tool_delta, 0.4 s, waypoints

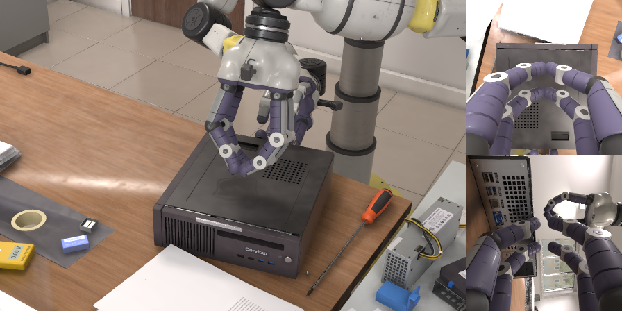R 112 816 1356, -32 -11 -94, 3 -99 10, 13, tips 29 -19 234, 29 20 234, -29 20 234, -29 -20 235. L 41 765 1136, -13 92 -38, -95 0 32, 0, tips 29 12 231, 29 -7 231, -29 -11 231, -29 9 231. Camera 930, 1 55 84, 100 -2 0

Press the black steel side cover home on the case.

R500500500500500500501t501498501i500500500m500501500r500499500 L500500500500500500506t500506502i500494503m500496502r500505502
